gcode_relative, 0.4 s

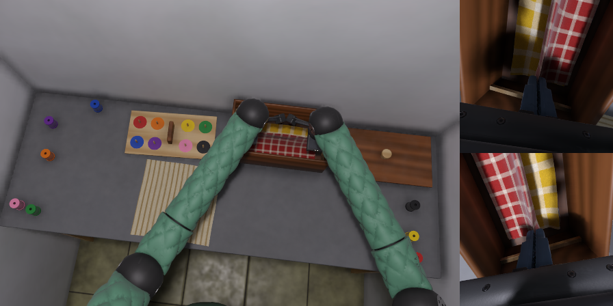R 786 -372 92, 15 -2 -99, 98 -14 15, 2. L 813 -179 90, 15 -2 -99, -98 14 -15, 2. Camera 363 -103 1288, 30 -1 -95, -2 -100 1

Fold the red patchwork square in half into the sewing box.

T1 G91 G1 X17.3 Y-3.2 Z-30.8 A0.1 B-1.5 C0.1 S0.0
T2 G91 G1 X17.2 Y-3.0 Z-30.3 A-0.3 B-1.4 C0.0 S5.3
